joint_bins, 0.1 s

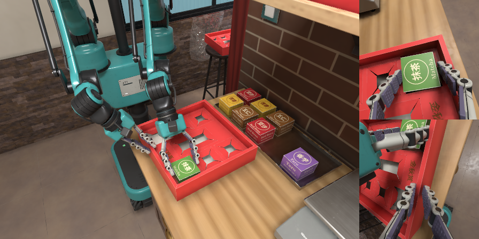R joints 8 44 144 33 85 -10, 606 -116 76, 15 53 -84, 5 -85 -52, 16. L joints -22 52 140 -16 58 27, 727 -41 62, 58 1 -82, 2 -100 0, 80. Torso joints 255. Camera 1160 -237 673, -69 30 -66, 44 89 -5

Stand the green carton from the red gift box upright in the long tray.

128 128 128 128 128 128 29 128 128 128 128 128 128 89 128
